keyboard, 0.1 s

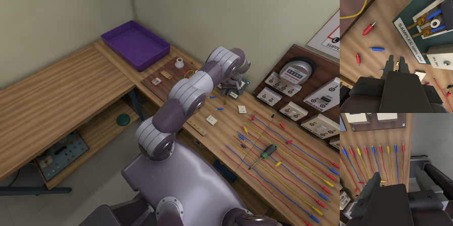R 588 560 -87, 1 100 1, -62 1 -79, 94. L 333 694 512, -1 100 -1, 100 1 -3, 18. Base. Camera 732, 0 88 48, 100 0 0

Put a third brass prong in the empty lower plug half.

L> d1 f4
